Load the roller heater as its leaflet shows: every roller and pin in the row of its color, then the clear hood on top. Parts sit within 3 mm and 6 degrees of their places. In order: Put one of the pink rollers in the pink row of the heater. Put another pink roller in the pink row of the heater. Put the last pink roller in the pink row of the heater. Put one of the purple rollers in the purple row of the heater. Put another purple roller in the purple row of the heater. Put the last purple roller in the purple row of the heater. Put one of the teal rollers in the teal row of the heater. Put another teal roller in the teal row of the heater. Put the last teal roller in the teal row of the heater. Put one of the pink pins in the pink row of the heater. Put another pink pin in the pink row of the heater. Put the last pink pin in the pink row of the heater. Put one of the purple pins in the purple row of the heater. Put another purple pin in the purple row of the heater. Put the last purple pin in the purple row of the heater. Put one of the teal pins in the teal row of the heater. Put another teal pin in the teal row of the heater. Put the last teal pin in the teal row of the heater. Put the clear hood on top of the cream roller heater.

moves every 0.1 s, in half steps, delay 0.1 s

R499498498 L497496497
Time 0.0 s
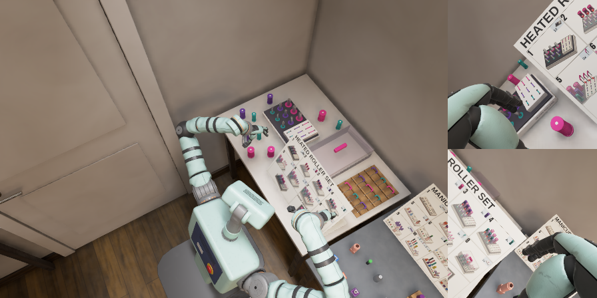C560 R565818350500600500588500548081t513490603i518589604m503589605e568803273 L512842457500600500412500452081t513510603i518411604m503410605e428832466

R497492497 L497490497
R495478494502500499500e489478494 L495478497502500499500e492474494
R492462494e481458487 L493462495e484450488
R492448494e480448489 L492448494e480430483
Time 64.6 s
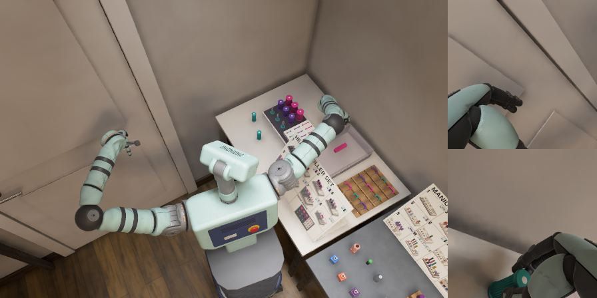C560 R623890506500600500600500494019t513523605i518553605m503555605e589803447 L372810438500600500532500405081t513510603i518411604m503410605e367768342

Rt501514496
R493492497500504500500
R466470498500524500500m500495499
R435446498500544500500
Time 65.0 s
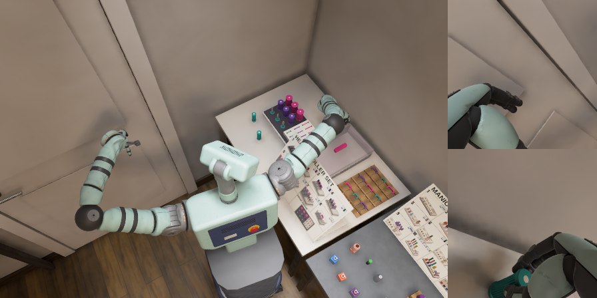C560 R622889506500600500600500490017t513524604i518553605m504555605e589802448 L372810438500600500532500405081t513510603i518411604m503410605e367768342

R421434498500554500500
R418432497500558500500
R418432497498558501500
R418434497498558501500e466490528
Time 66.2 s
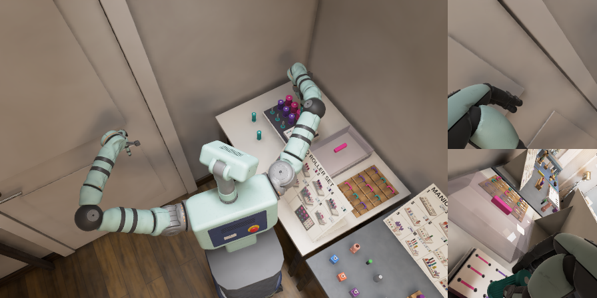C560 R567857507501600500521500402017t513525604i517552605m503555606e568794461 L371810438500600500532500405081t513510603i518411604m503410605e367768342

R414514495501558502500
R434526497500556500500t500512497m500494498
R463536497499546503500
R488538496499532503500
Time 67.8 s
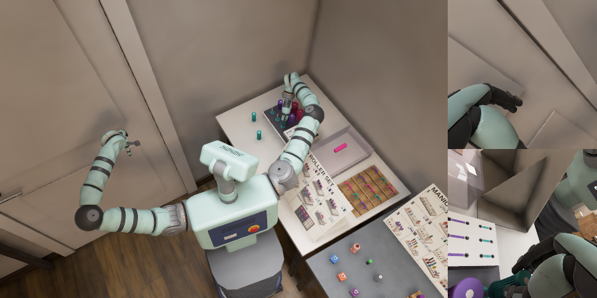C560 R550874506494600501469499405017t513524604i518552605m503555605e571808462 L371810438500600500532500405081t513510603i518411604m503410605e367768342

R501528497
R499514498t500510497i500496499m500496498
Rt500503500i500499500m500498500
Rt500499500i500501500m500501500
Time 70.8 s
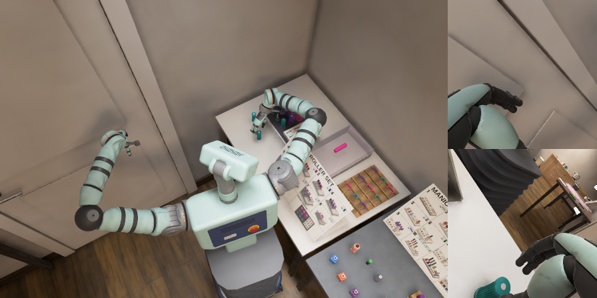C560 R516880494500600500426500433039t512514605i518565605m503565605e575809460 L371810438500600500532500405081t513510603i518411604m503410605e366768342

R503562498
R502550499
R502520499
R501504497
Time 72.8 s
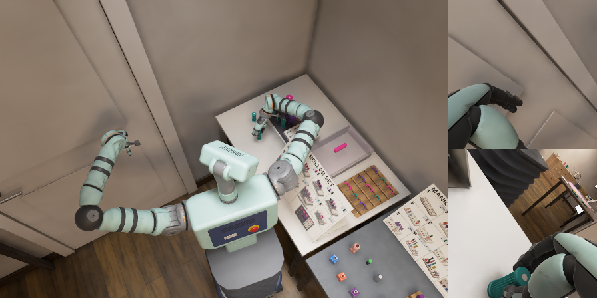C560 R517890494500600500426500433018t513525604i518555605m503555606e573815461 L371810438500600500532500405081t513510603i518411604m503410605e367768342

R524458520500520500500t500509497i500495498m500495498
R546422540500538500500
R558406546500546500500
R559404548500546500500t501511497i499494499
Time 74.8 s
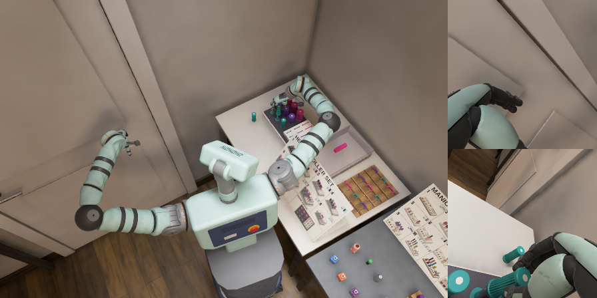C560 R543868517500600504400500506018t513524604i518555605m503555606e587805450 L372810438500600500532500405081t513510603i518411604m503410605e367768342

R499526498e493508507
R499538498
R501542497
R501542497
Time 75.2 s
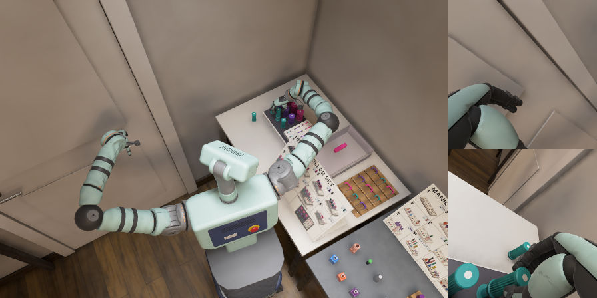C560 R543876517500600504400500505018t513524604i518555605m503555606e585808451 L372810438500600500532500405081t513510603i518411604m503410605e367767342

R501530497
R501514497t500507498i500497499m500496498
Rt500503500i500499500m500499500
Rt500499500i500501500m500501500
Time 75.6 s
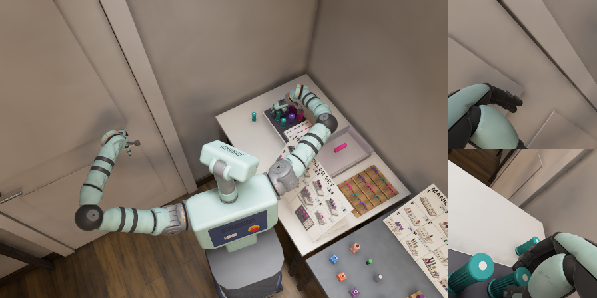C560 R543881517500600504400500505019t513524605i518555605m503555606e585810452 L372810438500600500532500405081t513510603i518411604m503410605e367768342

Rt500499500i500501500m500501500
Rt500498500i500502500m500502500
Rt500498500i500503500m500503500
Rt500494500i500506500m500507500
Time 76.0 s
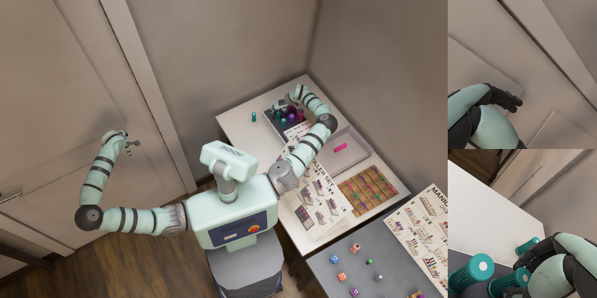C560 R543881517500600504400500505023t512522605i518557605m503558606e585810452 L372810438500600500532500405081t513510603i518411604m503410605e367768342

Rm500505499
Ri500502500
Rm501500499
hold
hold
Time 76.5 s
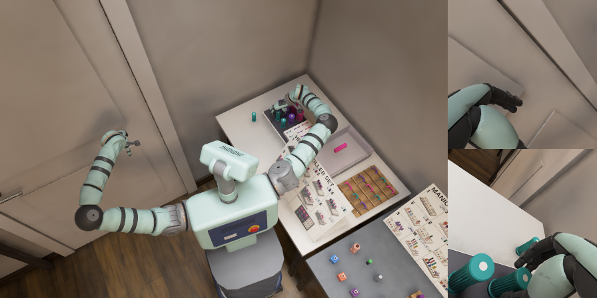C560 R543881517500600504400500505033t512517605i518561605m504562605e585810452 L372810438500600500532500405081t513510603i518411604m503410605e367768342

R499452498500508500500
R493412500498516501500t500498500i500503500m500502500
R463428505498524501500t500497500i500504500m500503500
R428464512498530501500
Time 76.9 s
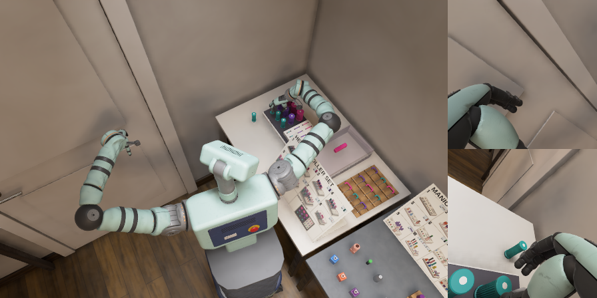C560 R539868518500600503401500517036t512515605i518563605m504563605e587804450 L372810438500600500532500405081t513510603i518411604m503410605e367767342

R409492517498534501500
R403512518498536501500
R405532517498536501500
R414546514498534501500
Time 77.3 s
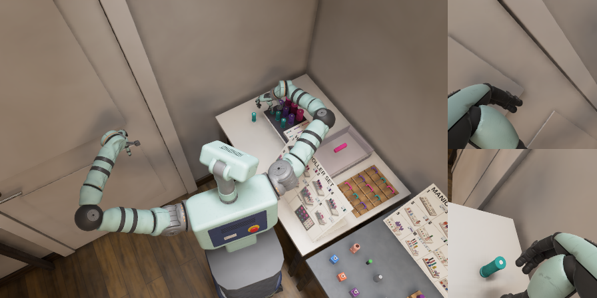C560 R519871522501600501409500542039t512514605i518565605m504565605e579804456 L371810438500600500532500405081t513510603i518411604m503410605e367767342

R442546508499526503500
R469538503501518502500
R487522499
hold
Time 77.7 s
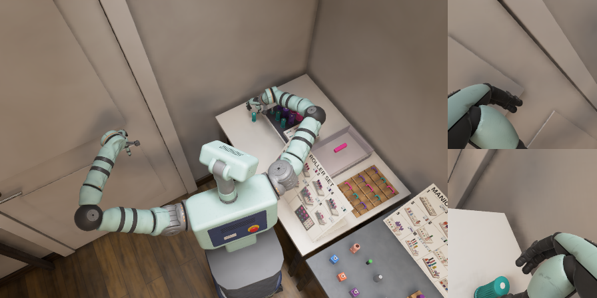C560 R510880524500600500416500555039t512514605i518565605m504565605e573807460 L371810438500600500532500405081t513510603i518411604m503410605e367768342

Re495496503
hold
hold
R500532500500502500500
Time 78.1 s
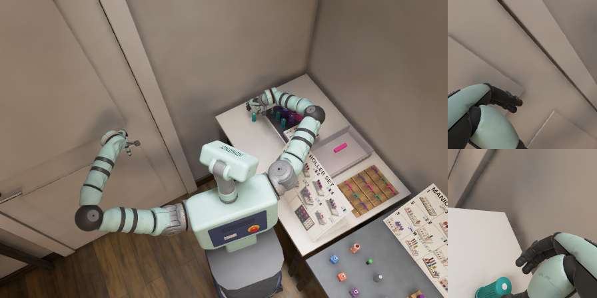C560 R510880524500600500416500554039t512514605i518565605m504565605e573806461 L371810438500600500532500405081t513510603i518411604m503410605e366768342

R501562497
R501548497
R501520497
R501504497
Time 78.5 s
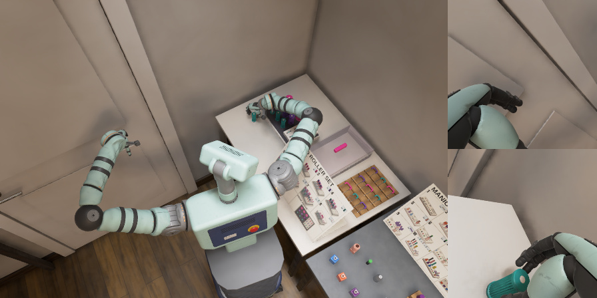C560 R510890524500600500417500555039t512514605i518565605m504565605e571812462 L372810438500600500532500405081t513510603i518411604m503410605e366768342

hold
hold
Rt501504500i500498500m500498500
Rt501507500i500495500m500495500
hold
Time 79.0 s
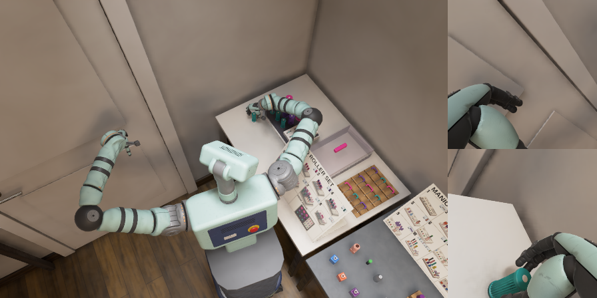C560 R510890524500600500417500555036t512516605i518564605m504564605e571812462 L371810438500600500532500405081t513510603i518411604m503410605e366768342

Rt500505500i500496500m500496500
Rt500505500i500496500m500496500
Rt500504500i500496500m500496500
Rt500504500i500496500m500496500
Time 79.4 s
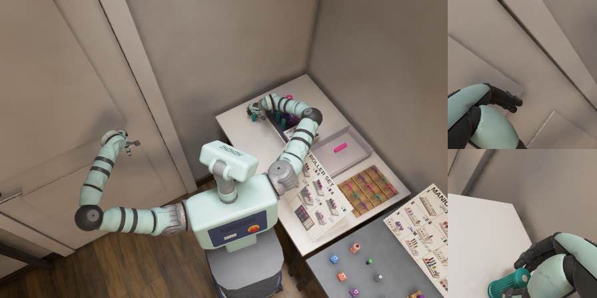C560 R510890524500600500417500555024t513522605i518559605m504558605e571812462 L371810438500600500532500405081t513510603i518411604m503410605e366768342

Rt500504500i500496500m500495500
Rt500499500i500496500m499500500
Rt500502499i499500500m499500500
Rt500508498i499498499m500499499
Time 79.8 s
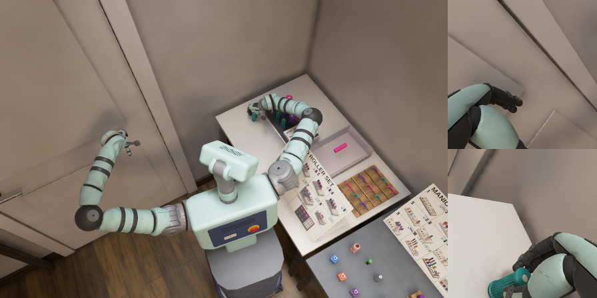C560 R510890524500600500417500555021t513522605i518555605m503556605e571812462 L371810438500600500532500405081t513510603i518411604m503410605e366768342

Rt501514496i499495498m500496498
Rt501511497m500496499
R502494499
R512476500500496500500
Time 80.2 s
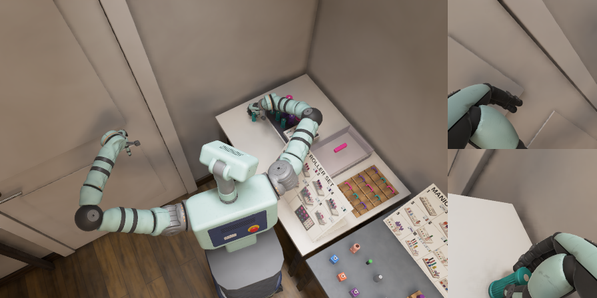C560 R510890524500600500417500555018t513526604i517556605m503557605e571812462 L371810438500600500532500405081t513510603i518411604m503410605e366768342

R523456502500492500500t500508498i500495499
R528448504500490500500
R531442504500488500500
R543428508500486500500
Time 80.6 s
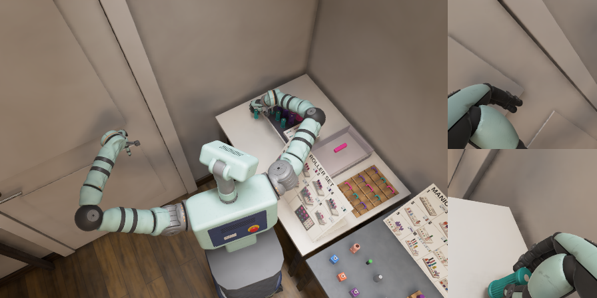C560 R515881525500600500413500550018t513526604i518555605m503557605e575808459 L371810438500600500532500405081t513510603i518411604m503410605e366768342

R557416512500482500500
R572422514500480500500t500510497i500494498m501495498
R580442514498480501500t500512496i500493498
R564478512498484501500m501494498
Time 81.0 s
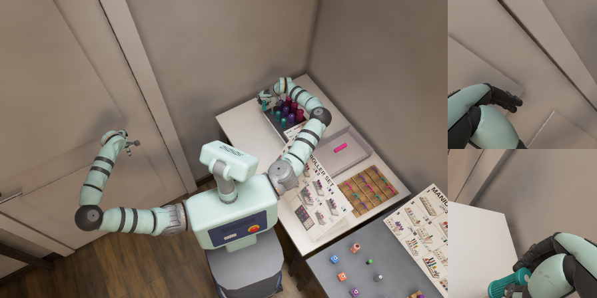C560 R529865528500600501407500538018t513526604i518555605m503556605e579804456 L371810438500600500532500405081t513510603i518411604m503410605e366768342

R540510508500490500500
R517512504
R504502500t500510497i499495499m500495498
Rt500508498i499496499
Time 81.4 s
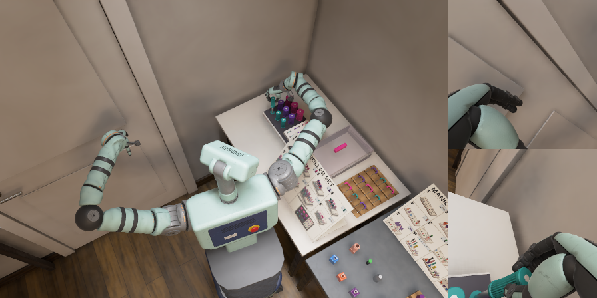C560 R536866530499600500405499532017t513526604i518555605m503557605e579806456 L372810438500600500532500405081t513510603i518411604m503410605e367768342

hold
R500498496
R501508494504500500500m501496499
R504520491508500502500
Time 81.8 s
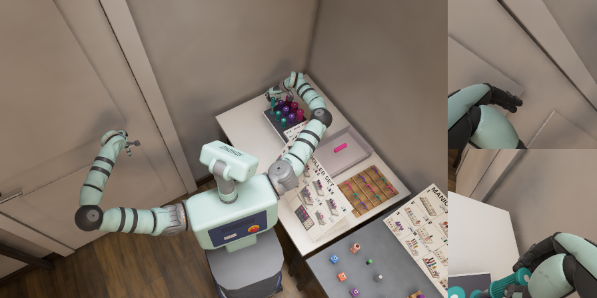C560 R536866529500600501405499532018t513525604i518555605m503556605e580807456 L372810438500600500532500405081t513510603i518411604m503410605e366768342

R503530493507500503500
R500538496
R501544497
R501542497
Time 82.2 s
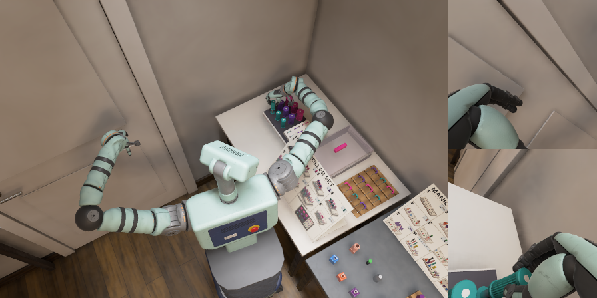C560 R536874529498600504405497532018t513525604i518555605m504557605e581811456 L372810438500600500532500405081t513510603i518411604m503410605e366768342

R498528497
R501514497t500506499i500497500m500496499
Rt500502500i500499500m500499500
Rt500499500i500501500m500501500
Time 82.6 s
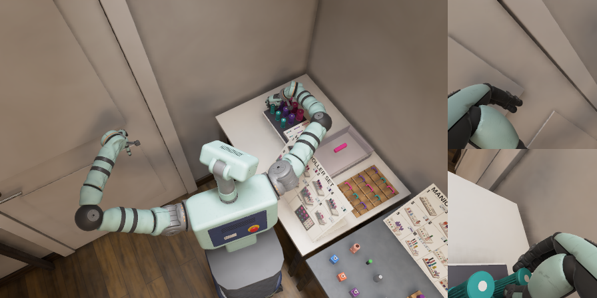C560 R536880529498600504405497532018t513525604i518555605m504557606e580813456 L372810438500600500532500405081t513510603i518411604m503410605e366768342

Rt500499500m500501500
Rt500498500i500502500m500502500
Rt500498500i500503500m500503500
Rt500494500i500505500m500505500
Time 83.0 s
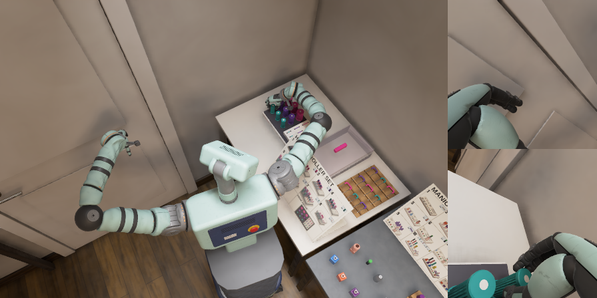C560 R536880529498600504405497532022t513523605i518557605m504559606e580813456 L372810438500600500532500405081t513510603i518411604m503410605e366768342

Rm500503500
hold
Rt500498500
Rm500499499
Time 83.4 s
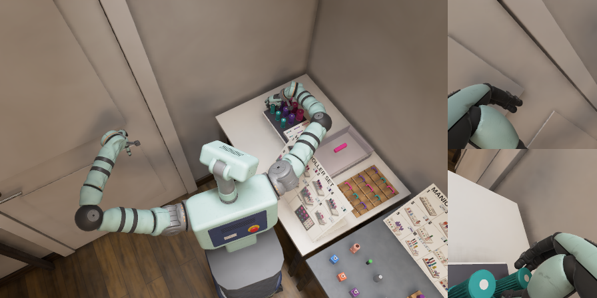C560 R536880529498600504405497532031t513518605i518561605m504561605e580813456 L372810438500600500532500405081t513510603i518411604m503410605e367768342

Rt500499500
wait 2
R499490498e496496500 L500490496e507484500
R499474498e496488498 L501476494e517460497
R500458496503500501500e494478494 L503460493e526438496
R501454494e492474495 L502454492e525432498
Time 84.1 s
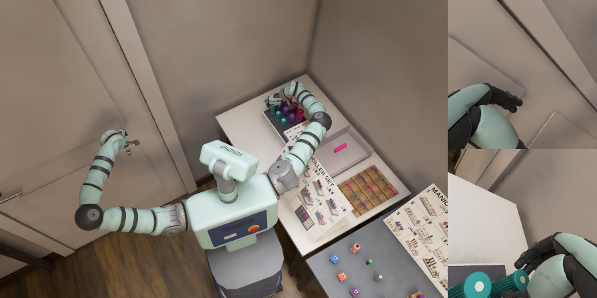C560 R536877529498600504405497532032t513517605i518561605m504561605e580810455 L372806438500600500532500405081t513510603i518411604m503410605e370761341

R500460496500500500500e487478499 L500460496e520436502
R499476498e487490501 L498476501e514454508
R499494498499500498500e492502503 L497494502e507480507
R498502501
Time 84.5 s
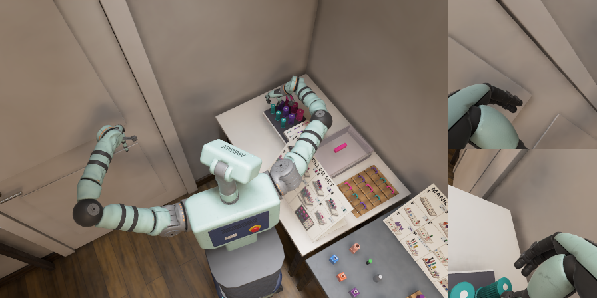C560 R537870528498600505405497532032t513517605i518561605m504561605e578807455 L372799437500600500532500405081t513510603i518411604m503410605e373751342

hold
L501496497
hold
R501494494i500501500
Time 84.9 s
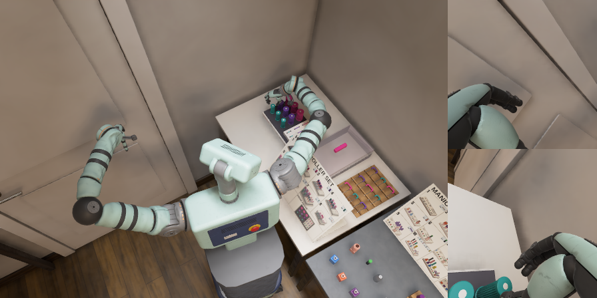C560 R536871529499600504405497532032t513517605i518561605m504561605e579807455 L371800438500600500532500405081t513510603i518411604m503410605e373751341

Rt500496500i499506501m500495498
Rt500487501i498515501m500485487
Rt500478500i496522500m501477471
Rt500476499i496521498m502480466
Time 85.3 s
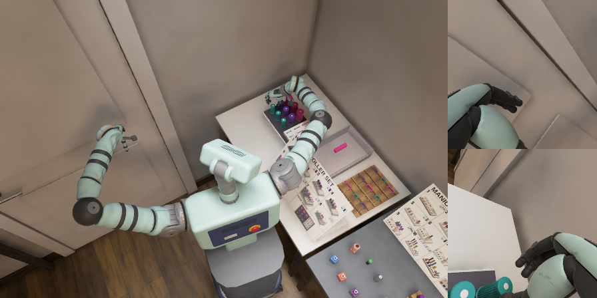C560 R536871529499600504405497532039t513510605i517571606m503551597e579807455 L372800438500600500532500405081t513510603i518411604m503410605e373751342

Rm501490472
Rm501498488
Ri499502499m500499495
Rm500500497
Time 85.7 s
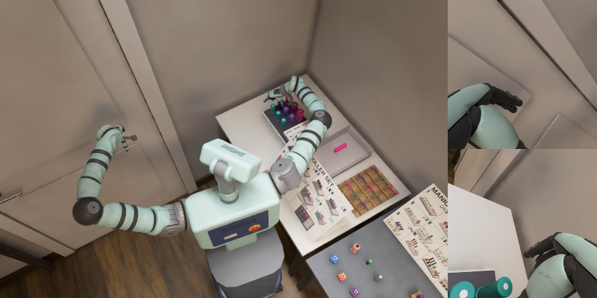C560 R536870529499600505405497532059t513490604i513588604m505536566e579807455 L372800438500600500532500405081t513510603i518411604m503410605e373751341

R507494489500498500500t500507501i500496501
R529484460497494499500t500513501i500492501
R554476433494492499500t500515501i500488501
R569482414489492505500t500511500i500492499
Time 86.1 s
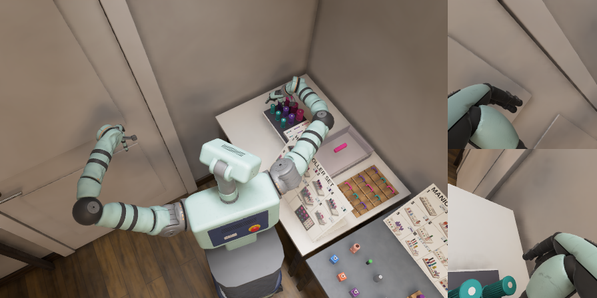C560 R541869523499600503404498529047t513499605i513580607m505536563e586803449 L371800438500600500532500405081t513510603i518411604m503410605e373751341

R577494404480494510500t500504500
R579498405478498514500t500503500i500505499
R578500406479502516500t500508500i500498500m500500498
R579500405479506516500t500499500i500499500m500500499
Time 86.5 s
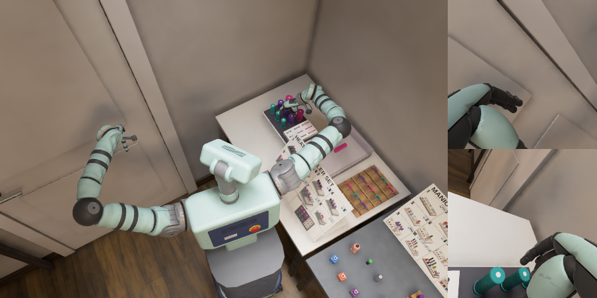C560 R557868503492599491404494527038t513506605i513576606m505536563e598798436 L372800438500600500532500405081t513510603i518411604m503410605e373751342

R579498405479510516500t500503500i500492500
R578498403479516516500t500498500i500501500
R578498403482520516500t500501500i500499500
R580498402484522515500t500498500
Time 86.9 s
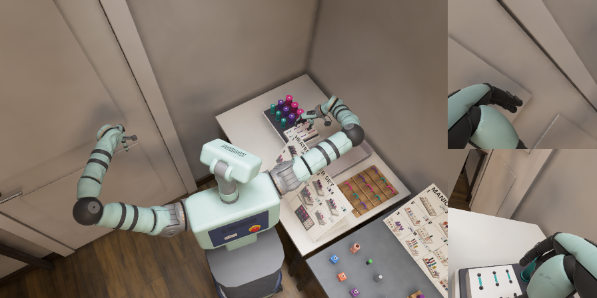C560 R574868482479595479408488538033t513509605i513572606m505536562e604790423 L372800438500600500532500405081t513510603i518411604m503410605e373751342

R580500402484526515500t500499500
R580500402484530512500
R578500403486532509500
R577500401489534505500
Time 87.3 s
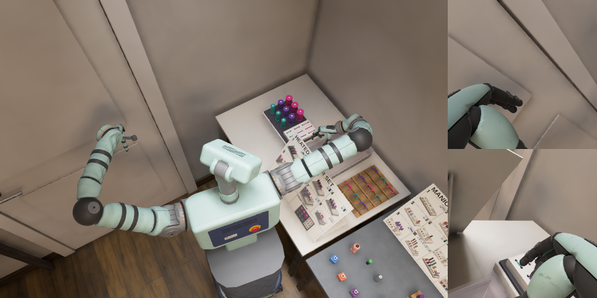C560 R591869461464590475420485558034t513508605i513571606m505536562e605781415 L372800438500600500532500405081t513510603i518411604m503410605e373751342

R577502401489534502500
R576506403490534499500
R574512404491534496500
R574516404490532492500
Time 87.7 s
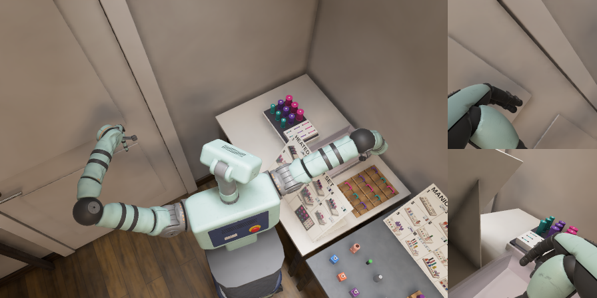C560 R608870440457588479439489578034t513508605i513571606m505536562e605779412 L372800438500600500532500405081t513510603i518411604m503410605e373751342

R568528410492528491500
R552562432495520492500
R535586454496510493500
R520576471497504495500
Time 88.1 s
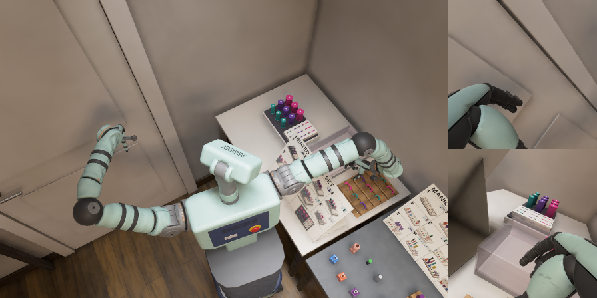C560 R622881423458589483454495589034t513508605i513571606m505536562e609790412 L372800438500600500532500405081t513510603i518411604m503410605e373751342

R510552482
R502524492500500496500e503526508
R498504497
hold
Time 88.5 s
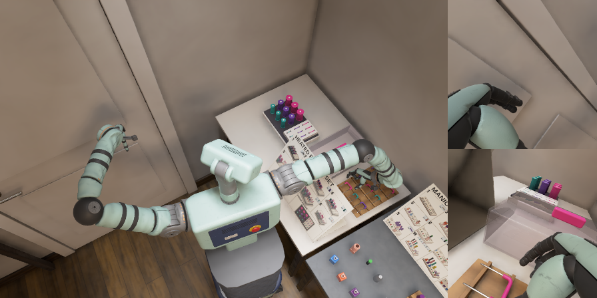C560 R624890420460590483455497589034t513508605i513571606m505536562e610797413 L372800438500600500532500405081t513510603i518411604m503410605e373751342

hold
hold
hold
R498498501
